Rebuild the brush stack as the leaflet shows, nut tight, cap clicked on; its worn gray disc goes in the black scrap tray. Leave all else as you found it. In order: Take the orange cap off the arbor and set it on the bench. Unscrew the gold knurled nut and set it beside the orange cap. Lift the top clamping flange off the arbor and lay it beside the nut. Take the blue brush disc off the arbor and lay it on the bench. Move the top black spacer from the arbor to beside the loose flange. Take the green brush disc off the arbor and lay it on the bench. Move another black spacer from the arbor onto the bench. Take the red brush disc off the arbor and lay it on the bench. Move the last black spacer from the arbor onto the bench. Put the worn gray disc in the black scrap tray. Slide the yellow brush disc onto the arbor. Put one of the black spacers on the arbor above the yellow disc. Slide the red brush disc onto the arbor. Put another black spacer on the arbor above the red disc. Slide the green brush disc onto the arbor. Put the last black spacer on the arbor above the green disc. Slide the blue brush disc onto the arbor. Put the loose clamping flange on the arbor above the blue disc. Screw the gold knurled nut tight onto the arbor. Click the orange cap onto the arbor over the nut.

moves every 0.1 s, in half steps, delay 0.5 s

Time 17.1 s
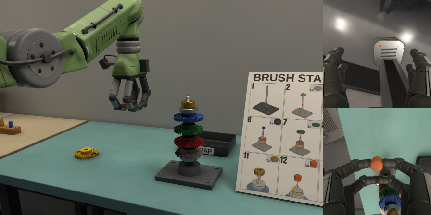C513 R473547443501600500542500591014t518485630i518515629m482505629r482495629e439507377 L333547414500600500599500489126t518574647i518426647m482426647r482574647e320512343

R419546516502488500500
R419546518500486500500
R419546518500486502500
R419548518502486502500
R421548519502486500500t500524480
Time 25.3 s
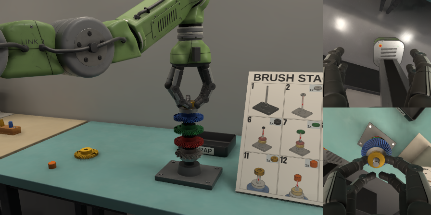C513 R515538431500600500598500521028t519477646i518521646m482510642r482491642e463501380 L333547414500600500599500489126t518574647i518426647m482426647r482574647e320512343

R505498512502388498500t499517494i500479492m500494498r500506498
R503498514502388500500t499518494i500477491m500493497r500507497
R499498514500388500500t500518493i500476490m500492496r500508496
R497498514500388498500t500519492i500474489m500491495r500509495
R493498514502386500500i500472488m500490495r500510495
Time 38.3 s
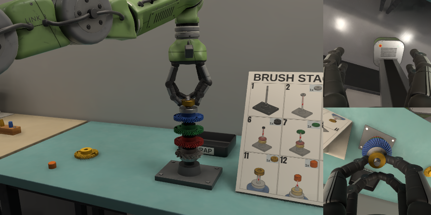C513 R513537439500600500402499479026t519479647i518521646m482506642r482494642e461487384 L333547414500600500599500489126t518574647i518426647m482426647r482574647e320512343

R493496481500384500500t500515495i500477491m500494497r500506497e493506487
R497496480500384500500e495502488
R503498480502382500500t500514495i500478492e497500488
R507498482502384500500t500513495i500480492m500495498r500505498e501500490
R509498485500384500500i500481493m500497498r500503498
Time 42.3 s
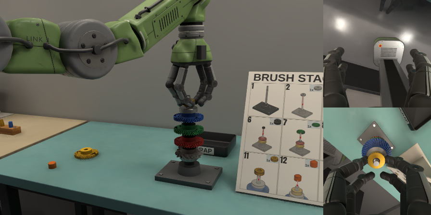C513 R516537431500600500590500543026t518478646i518520645m482506640r482495640e464502381 L333547414500600500599500489126t518574647i518426647m482426647r482574647e320512343

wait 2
R502496504500450500500
R507494509500402500500
R507494513500384500500
R505496514500382500500
R501496516502384500500
R497496516502384500500
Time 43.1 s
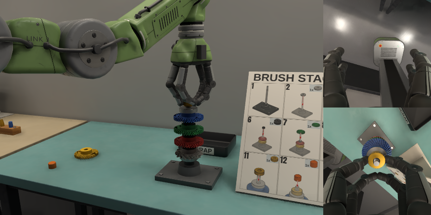C513 R516537431500600500588500547025t518479646i518520646m482506641r482495641e464502381 L333547414500600500599500489126t518574647i518426647m482426647r482574647e320512343

R493494516500384500500
R491496515500384500500
R487496513502384500500
R483494511502384500500
R481496507500384500500
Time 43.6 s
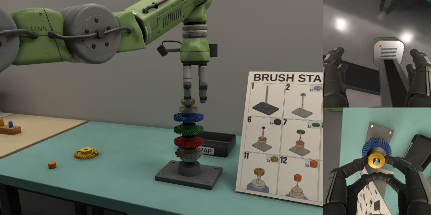C513 R518537435500600500498500600025t518479646i518520646m482506641r482495641e465496383 L333547414500600500599500489126t518574647i518426647m482426647r482574647e320512343

R480496505500384500500
R480496501500384500500
R480496497500384500500
R480496493500384500500e489494491
R483496489500384500500e489502491
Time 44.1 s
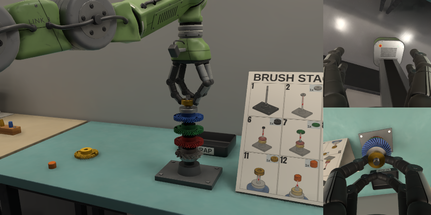C513 R515536439500600500410500543025t519479646i518520646m482506641r482495641e464490384 L333547414500600500599500489126t518574647i518426647m482426647r482574647e320512343

R485496485500384500500e491506489
R487496483500382500500e493508489
R491496481500384500500e495504490
R495496482500384500500e497502490
R499496482500384500500e499502490
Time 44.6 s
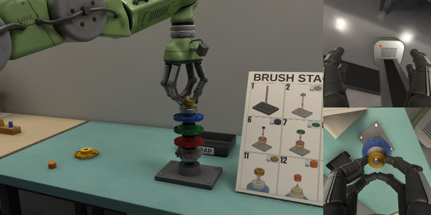C513 R511536439500600500421500439025t519479646i518520646m482506641r482495641e460487383 L333547414500600500599500489126t518574647i518426647m482426647r482574647e320512343

R503496482500384500500e501500492
R507496484500382500500e503496492
R509496487500390500500t500516494i500475490m500489495r500511495
R505496490500426500500t500506498i500491497m500496498r500504498
R502496496500462500500t500499500i500501500m500501500r500499500
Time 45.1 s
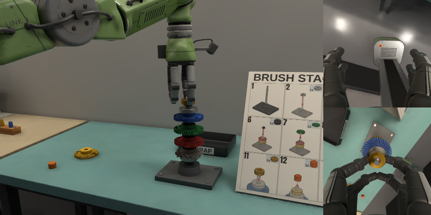C513 R509536434500600500519500402025t519480646i518521646m482506641r482495641e457489379 L333547414500600500599500489126t518574647i518426647m482426647r482574647e320512343

R498496498500486500500t500499500i500501500m500501500
Rt500498500i500501500m500502500r500499500e502510500
Rt500498500i500501500m500502500r500498500
Rt500494500i500504499m500508501r500492501
Rt500493501i500508500m500516504r500483504
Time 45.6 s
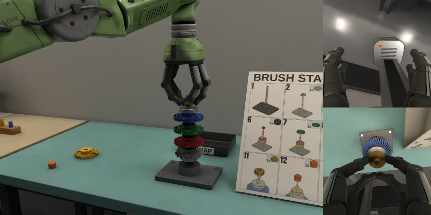C513 R511536431500600500588500453027t519479646i518522646m482506641r482494641e458487377 L333547414500600500599500489126t518574647i518426647m482426647r482574647e320512343

R498500496t500495500i500506500m500517504r500482504
Ri500502500m500513503r500486503
R498498498t500499500m500508502
R494498502500534500500i500499500r500496501
R487500507500582500500
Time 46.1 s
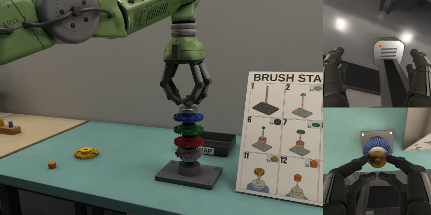C513 R511536431500600500590500456036t518474646i518526646m482512642r482488642e458488377 L333547414500600500599500489126t518574647i518426647m482426647r482574647e320512343

R487500511500610500500
R487498513500616500500m500501500r500499500
R491496513500616498500
R497498516500616498500
R501498516500616500500
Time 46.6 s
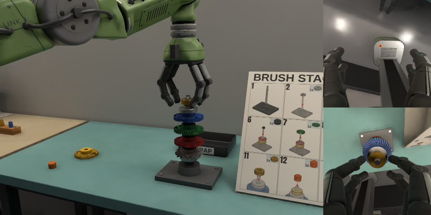C513 R511536432500600500580500440044t518470647i518530646m482529646r482471646e458488378 L333547414500600500599500489126t518574647i518426647m482426647r482574647e320512343

R503498514500616500500e511506517
R507498513500616500500e511500515
R509498511500616500500e511500513 Le500498502
R512496507500616498500
R514496503500616498500e511500509
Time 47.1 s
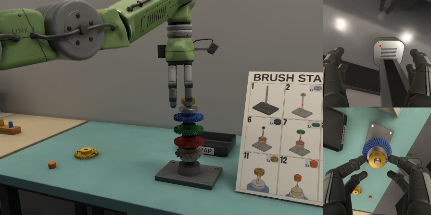C513 R509536436500600500472500404044t518470647i518530646m482530646r482470646e459495382 L333547414500600500599500489126t518574647i518426647m482426647r482574647e320512343

R516498499500616500500
R516498497500616500500e512500505
R515498493500616498500e510502501
R513496489500616498500
R509496485500616500500e504502494
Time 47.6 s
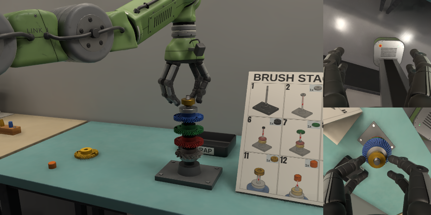C513 R512536439500600500404500471044t518470647i518530646m482530646r482470646e462496385 L333547414500600500599500489126t518574647i518426647m482426647r482574647e320512343

R507498482500616500500e503496492
R503500480500616500500e503502490
R501498482500616498500e501502490
R497496482500616500500e495498488 Le500502502
R493498481500616500500t500501500m500499500r500501500
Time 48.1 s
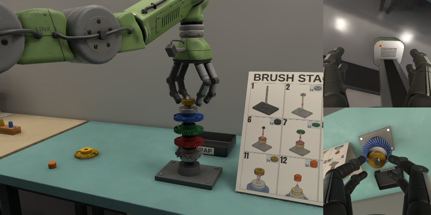C513 R517536438500600500439500579044t518470647i518530646m482530646r482470646e465496385 L333547414500600500599500489126t518574647i518426647m482426647r482574647e320512343

R489498481500616500500t500507500i500494500m500494500r500506500
R487498485500616500500t500512500i500489500m500488500r500512500
R489498489500582500500t500502500i500498500m500498500r500502500
Rt500506498i500490497m500490497r500510497
R502498502500470500500t500514494i500479492m500481492r500519492
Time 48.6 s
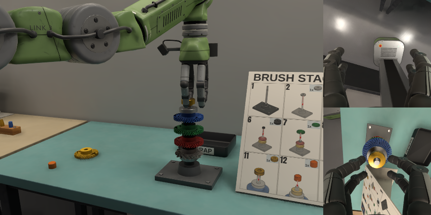C513 R518536434500600500533500594044t518470647i518530646m482530646r482470646e465496383 L333547414500600500599500489126t518574647i518426647m482426647r482574647e320512343

R507498509500416500500t500522490i500469486m500471486r500529486
R507496513500388500500t500521491i500471487m500478490r500522490
R505496514500382500500t500523491i500469486m500486494r500514494
R501496516500382500500r500513495
R497496516502382500500
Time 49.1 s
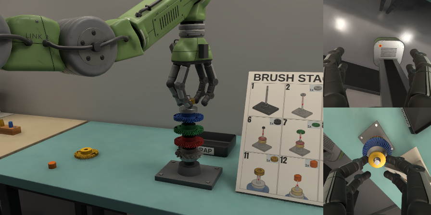C513 R516536431500600500584500554030t518477646i518523646m482519645r482481645e464501381 L333547414500600500599500489126t518574647i518426647m482426647r482574647e320512343

R493496516502382500500r500514493
R489496513502382500500
R485496511500382500500
R481496509500382500500
R480496505502382500500
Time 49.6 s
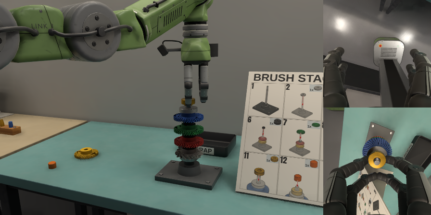C513 R518536435500600500495500600026t518479646i518522645m482505640r482494641e465495383 L333547414500600500599500489126t518574647i518426647m482426647r482574647e320512343

R478496500502382500500
R478496496500384500500
R478496492500382500500
R481496489500382500500e489502491
R483496485500382500500e491510491
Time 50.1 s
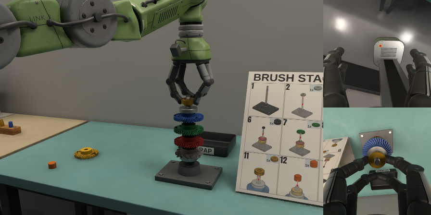C513 R515536439500600500404500528026t518479646i518522645m482505641r482495641e463489384 L333547414500600500599500489126t518574647i518426647m482426647r482574647e320512343

R487496481500382500500e491508489
R489498479500382500500e493504487
R493496479500382500500
R497496480500384500500e497502490
R503498480500382500500e501506492
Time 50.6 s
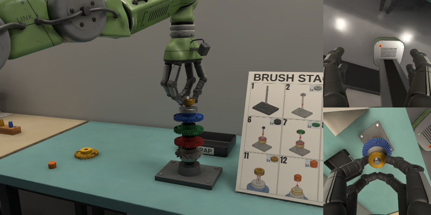C513 R510536438500600500433500426026t518479646i518521645m482505641r482495641e459488382 L333547414500600500599500489126t518574647i518426647m482426647r482574647e320512343

R507498480500382500500e503500492
R509496483500382500500e504498494
R511498485500384500500
R509496491500418500500
R504494496500466500500
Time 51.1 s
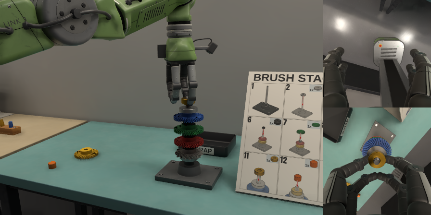C513 R509536434500600500526500404026t518479646i518521645m482505641r482495641e457488379 L333547414500600500599500489126t518574647i518426647m482426647r482574647e320512343

R500492498
R498488498
R498488498
R498492498
hold
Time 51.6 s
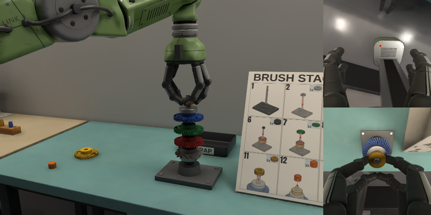C513 R512536431500600500593500464026t518479646i518521645m482505641r482495641e458486377 L333547414500600500599500489126t518574647i518426647m482426647r482574647e320512343

hold
R498474498e502500504
R494454498
R472450502500502500500
R445460506500506500500
R423488509500510500500
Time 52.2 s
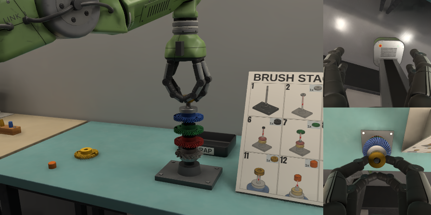C513 R512534431500600500593500463026t518479646i518521645m482505641r482495641e458485377 L333547414500600500599500489126t518574647i518426647m482426647r482574647e320512343

R407516512498512500500
R405538513498512500500
R409550514500512502500
R413556512500512502500
R417558510500512502500
